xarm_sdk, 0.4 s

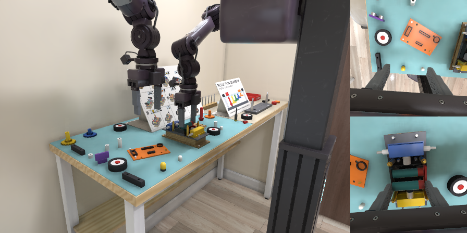R 310 -1 79, 0 0 -100, 0 -100 0, 64. L 301 221 181, 0 0 -100, -1 -100 0, 73. Base. Camera -202 695 364, 61 -74 -29, -77 -64 1
right.set_servo_cartesian([310.2, -1.1, 79.1, 180.0, 0.1, -0.1])
right.set_gripper_position(494)
left.set_servo_cartesian([301.0, 220.7, 181.2, 179.9, 0.0, -0.7])
left.set_gripper_position(564)
base.move(0.0, 0.0, 0.0)

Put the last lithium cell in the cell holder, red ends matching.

right.set_servo_cartesian([310.2, -1.2, 71.5, 180.0, 0.1, -0.1])
right.set_gripper_position(404)
left.set_servo_cartesian([300.9, 220.6, 181.2, 180.0, -0.1, -0.8])
base.move(0.0, 0.1, 0.0)
